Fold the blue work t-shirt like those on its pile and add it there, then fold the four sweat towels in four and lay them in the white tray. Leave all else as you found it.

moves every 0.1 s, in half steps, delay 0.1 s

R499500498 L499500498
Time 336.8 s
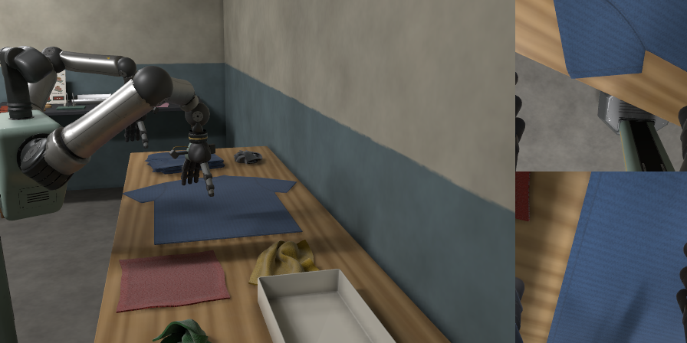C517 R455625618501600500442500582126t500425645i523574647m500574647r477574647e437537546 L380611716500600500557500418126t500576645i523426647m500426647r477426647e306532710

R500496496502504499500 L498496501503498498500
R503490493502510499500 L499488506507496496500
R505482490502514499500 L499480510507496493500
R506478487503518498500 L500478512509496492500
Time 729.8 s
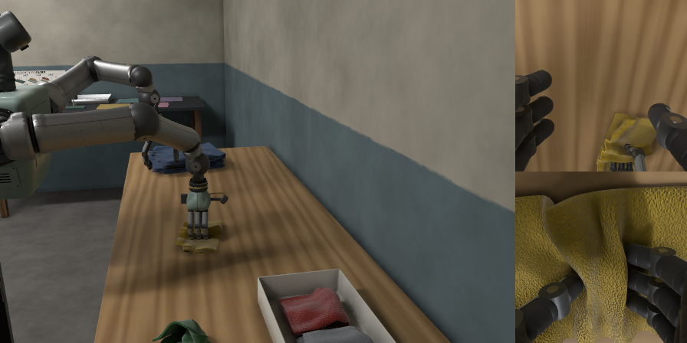C517 R454664614501600498502498400033t500476643i523527646m500527646r477528646e426561553 L413619671514599503597486520079t500549645i523452647m500452647r477452647e343540708

Rt500491501i500504500m500504500r500504500
Rm500505500
Rt500492502i500504501r500504501
Rt500495502i500501501m500502501r500501501
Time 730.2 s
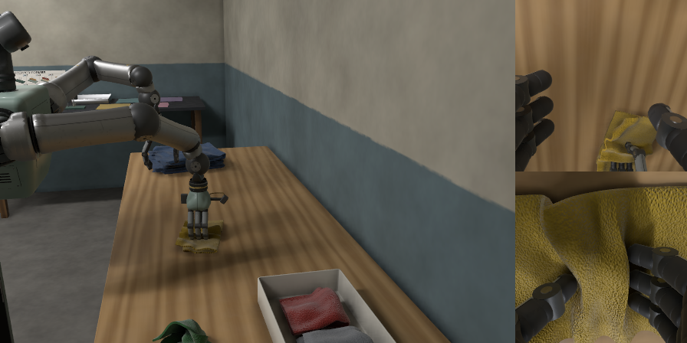C517 R454664614501600498503498400042t500470644i523530646m500530646r477530646e426561553 L413619671514599503597486520079t500549645i523452647m500452647r477452647e343540708

Rt500498502r500501501
Rt500504500i500498500m500498500r500499500
Rt500508498i500496499m500496499r500496499
R498506497t500511497i500494499m500494499r500494499
Rt500516496i500491499m500492499r500492499
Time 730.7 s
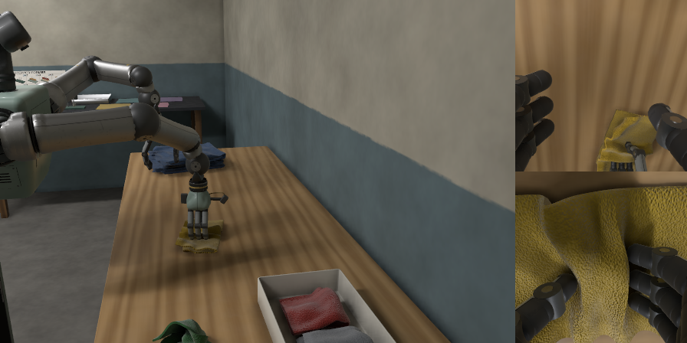C517 R454664614500600498502498400038t500472644i523528646m500528646r477529646e426561553 L413619671514599503597486520079t500549645i523452647m500452647r477452647e343540708

Rt500514496i500492499m500492499r500492499
Rt500512497i500492499m500492499r500492499
R497506499t500509498i500492499m500493499r500493499
Rt500505499
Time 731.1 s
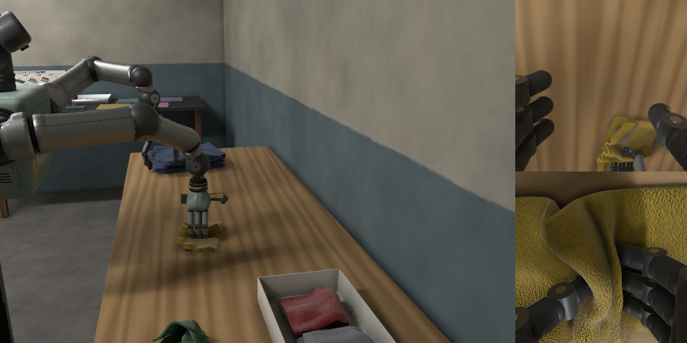C517 R454664614500600498502498400017t500486641i523520645m500521645r477521645e426561553 L413619671514599503597486520079t500549645i523452647m500452647r477452647e343540708

R499506498t500502501i500496500m500496500r500497500
Rt500499502i500499501m500498501r500499501
Rt500498502
hold
Rt500500501i500499500m500497500r500498500
Rt500506498i500496499m500495499r500495499
Rt500511496i500493498m500492498r500493498
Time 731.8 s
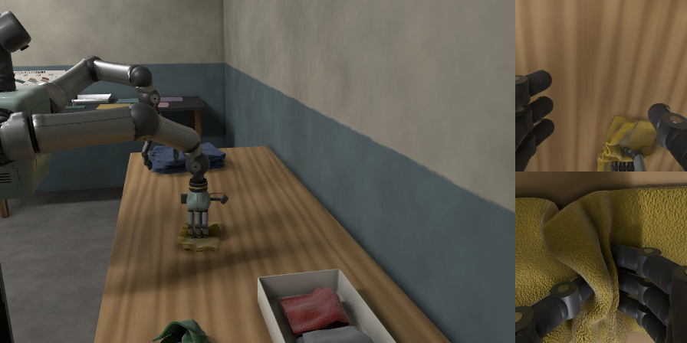C517 R454664614500600498502498400015t500486643i523517645m500518646r477518645e426561553 L413619671514599503597486520079t500549645i523452647m500452647r477452647e343540708

R497506499i500493498m500492498r500493498
Rt500510496i500493499m500492498r500494499
Rt500510496m500492498
Rr500495499
Rt500510496m500491498
Ri500495498r500495499
